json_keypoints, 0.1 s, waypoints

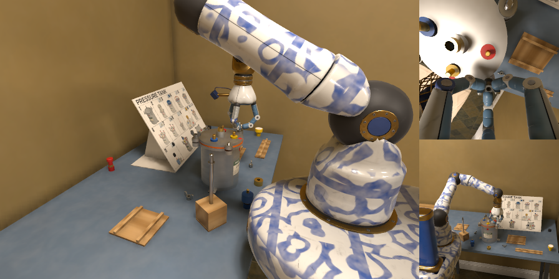R 332 -328 177, 0 2 -100, -17 -98 -2, 13, tips 0 -15 132, 13 6 131, -12 5 132. Base. Camera 180 435 453, 30 -87 -38, -95 -33 0
{"arm": {"points": [331.5, -330.4, 296.9, 334.7, -311.9, 177.2, 329.1, -343.9, 176.6], "thumb": [0.0, -14.9, 132.4], "index": [13.5, 5.8, 131.5], "middle": [-12.3, 5.0, 132.5]}, "base": [0.0, 0.0, 0.000]}

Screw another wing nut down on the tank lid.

{"arm": {"points": [329.8, -333.0, 299.3, 331.8, -320.5, 179.6, 328.5, -340.2, 179.1], "thumb": [0.0, -11.7, 129.8], "index": [7.7, 8.5, 128.8], "middle": [-3.0, 0.1, 126.1]}, "base": [0.1, 0.1, 0.000]}
